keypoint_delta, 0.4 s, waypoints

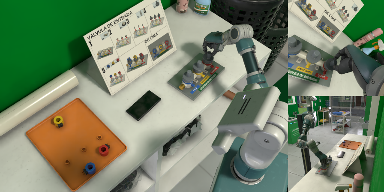R 305 1122 1052, -2 100 3, -69 -4 73, 3, tips 9 34 124, 20 60 126, 7 45 69, -10 42 62, -22 41 56. Base. Camera 2127, 0 81 58, 100 -1 0

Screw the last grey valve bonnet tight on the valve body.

R500500500504500496498500502t509497500i496503500m500500499r500500499l500500500 B500500500
